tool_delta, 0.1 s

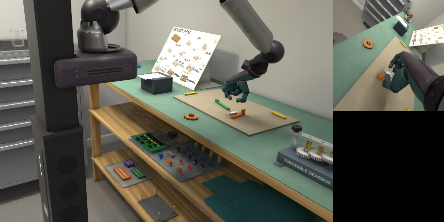R 271 375 1104, -1 100 0, -66 -1 75, 10, tips 18 29 106, 17 65 108, 6 44 74, -10 40 66, -21 39 60. Base. Camera 1301, 1 36 93, 100 -4 0

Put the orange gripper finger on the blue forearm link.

R500500517501499500499t500500500i501499500m500500500r500500500l500500500 B500500500
